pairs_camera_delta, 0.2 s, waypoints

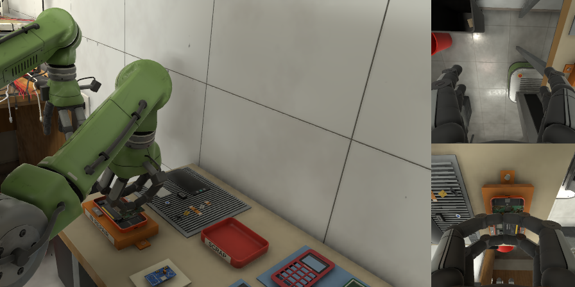R -168 114 716, -21 81 55, -73 23 -64, 0, tips 18 -7 130, 18 7 131, -18 5 130, -18 -6 129. L -358 -11 888, -10 91 40, 68 36 -65, 126, tips 18 74 147, 18 -74 147, -18 -74 147, -18 74 147. Base. Camera 1205, 10 -91 -40

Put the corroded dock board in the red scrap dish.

R: position x=+108 y=+14 z=-2 rotation rx=-4.6 ry=+39.6 rz=+18.3 thumb thumb_x=+0 thumb_y=+11 thumb_z=-8 index index_x=+0 index_y=-17 index_z=-12 middle middle_x=+0 middle_y=-15 middle_z=-10 ring ring_x=+0 ring_y=+15 ring_z=-10 | L: position x=+0 y=+0 z=+0 rotation rx=-0.2 ry=+0.0 rz=+0.1 | base forward=+0 left=-1 turn_left=+0.0
